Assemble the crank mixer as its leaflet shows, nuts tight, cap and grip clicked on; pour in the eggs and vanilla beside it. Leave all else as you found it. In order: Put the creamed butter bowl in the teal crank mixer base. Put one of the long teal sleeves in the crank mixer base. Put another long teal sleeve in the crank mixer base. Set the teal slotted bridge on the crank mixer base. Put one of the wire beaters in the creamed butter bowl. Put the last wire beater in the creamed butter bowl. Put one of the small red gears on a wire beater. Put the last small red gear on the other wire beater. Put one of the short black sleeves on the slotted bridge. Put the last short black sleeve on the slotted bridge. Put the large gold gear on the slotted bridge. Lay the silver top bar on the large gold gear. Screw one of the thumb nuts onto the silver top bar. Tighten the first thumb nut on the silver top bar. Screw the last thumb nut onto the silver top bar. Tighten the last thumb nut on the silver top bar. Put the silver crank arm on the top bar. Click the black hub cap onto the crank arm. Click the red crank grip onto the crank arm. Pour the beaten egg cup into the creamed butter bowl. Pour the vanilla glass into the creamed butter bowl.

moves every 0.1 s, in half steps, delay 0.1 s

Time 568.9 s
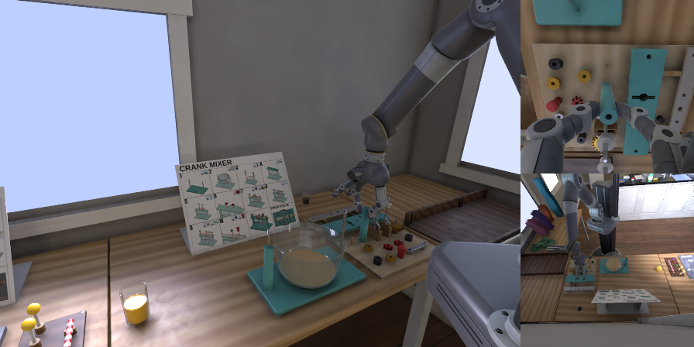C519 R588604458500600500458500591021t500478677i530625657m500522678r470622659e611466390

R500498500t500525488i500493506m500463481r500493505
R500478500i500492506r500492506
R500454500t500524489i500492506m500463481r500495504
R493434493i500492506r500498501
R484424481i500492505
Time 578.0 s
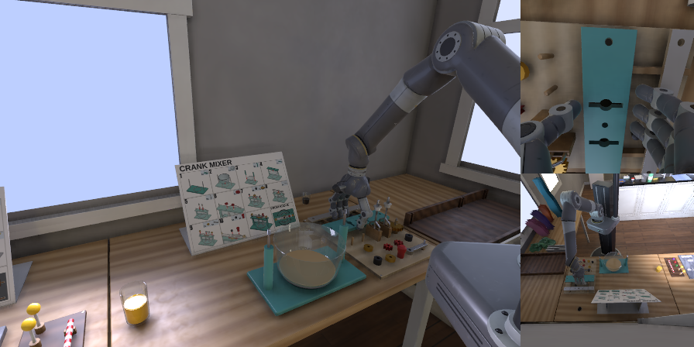C519 R583624479499600502455498589075t500450676i530548678m500548678r470547678e608486410

R502512500
R502506500
R502504500
hold
hold
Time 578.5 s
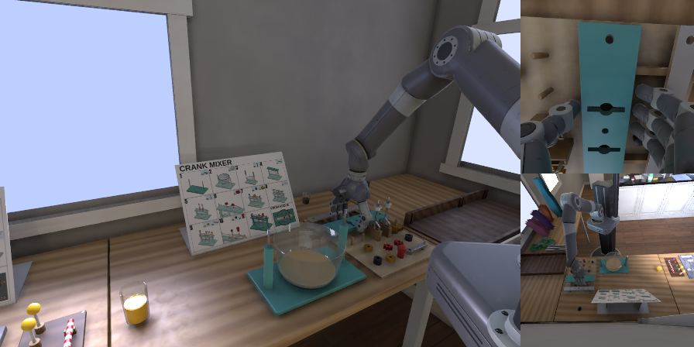C519 R583626479499600503455497589075t500450676i530548678m500548678r470547678e608488411

hold
Rt500505500i500495500m500495500r500495500
hold
Rt500505500i500495500m500495500r500495500
Rt500501500i500495500m500495500r500495500
Ri500495500m500495500r500495500
Ri500495500m500499500r500501500
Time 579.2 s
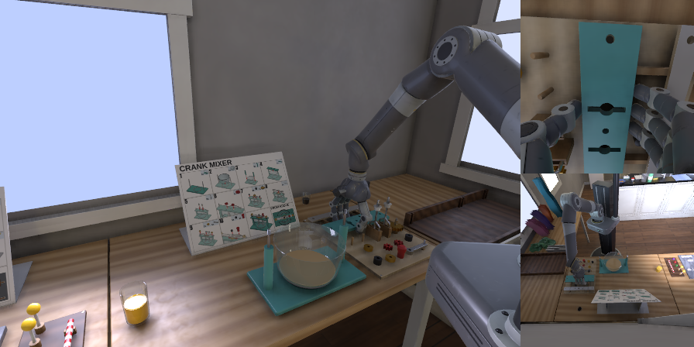C519 R583626479499600503455497589066t500453676i530543678m500543678r470543678e608488411

Rt500513498i500495499m500495499r500495499
Rt500525494i500490498m500489498r500489498
Rt500535490i500484497m500483497r500483497
Rt500533491r500483497
R498494500t500533490i500482496m500482496r500481496
R498488500
